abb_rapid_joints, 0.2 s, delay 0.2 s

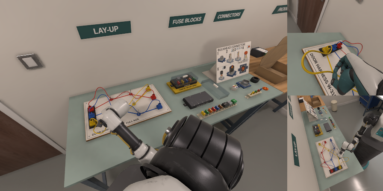R joints 1 3 119 3 -83 4, 431 -239 72, 1 4 -100, 100 -3 1, 0, tips 17 38 107, 19 51 109, 7 45 63, -10 43 56, -22 42 51. Torso joints 435. Base. Head -52 45. Camera 41 -67 680, 43 -55 -72, -79 -62 0
MoveAbsJ [1.2,3.5,119.4,3.3,-83.0,4.1], vmax, fine, tool0;
g_MoveTo 0.0;
Set_thumb [17.5,38.2,106.8];
Set_index [19.0,51.5,108.7];
Set_middle [6.5,44.9,62.6];
Set_ring [-10.1,42.7,55.7];
Set_little [-21.9,41.7,50.7];
Set_torso [435.3];
Set_base [0.0,0.0,0.0];
Set_head [-52.0,45.5];

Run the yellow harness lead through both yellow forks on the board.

MoveAbsJ [0.8,6.5,119.4,2.8,-82.7,10.0], vmax, fine, tool0;
Set_thumb [18.4,46.1,102.7];
Set_index [21.1,43.5,102.8];
Set_middle [6.5,44.6,62.7];
Set_ring [-10.3,43.0,55.3];
Set_little [-21.4,41.2,51.5];
Set_base [0.0,-0.1,0.0];
Set_head [-51.9,45.4];
